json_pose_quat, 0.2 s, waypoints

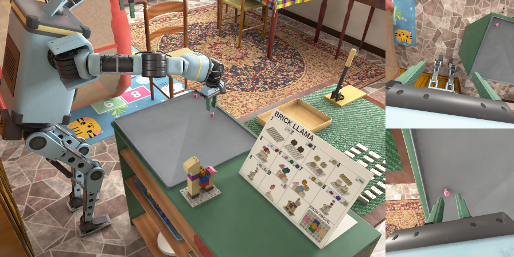R 611 -448 66, -1 0 -100, -98 -19 1, 28. L 432 17 417, 0 0 -100, 0 -100 0, 110. Base. Camera -221 -1573 1036, 43 66 -62, 84 -54 0
{"right": {"position": [0.611, -0.448, 0.066], "rotation": [0.005, 0.770, -0.638, -0.005], "gripper": 0.028}, "left": {"position": [0.432, 0.017, 0.417], "rotation": [0.000, 1.000, -0.001, 0.000], "gripper": 0.110}, "base": [0.000, 0.000, 0.000]}

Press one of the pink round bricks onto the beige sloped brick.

{"right": {"position": [0.617, -0.443, 0.055], "rotation": [0.004, 0.761, -0.649, -0.001]}, "left": {"position": [0.431, 0.017, 0.417]}}
